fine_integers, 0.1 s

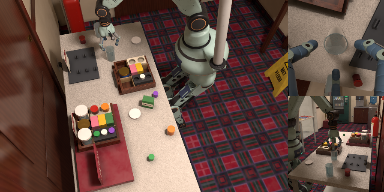R 457 -85 126, -1 1 -100, 97 -24 -1, 78, tips 0 -47 147, 41 24 147, -41 23 146. Base. Camera 502 1058 1260, -12 -54 -83, -97 23 0
45697,-8524,12586,-24665,-19311,15,7814,0,-4669,14659,4075,2370,14666,-4120,2339,14642,0,0,0

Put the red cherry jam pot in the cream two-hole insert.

49963,-13205,12186,-25538,-18256,-78,7782,0,-4683,14690,4041,2360,14663,-4094,2318,14640,12,-1,0
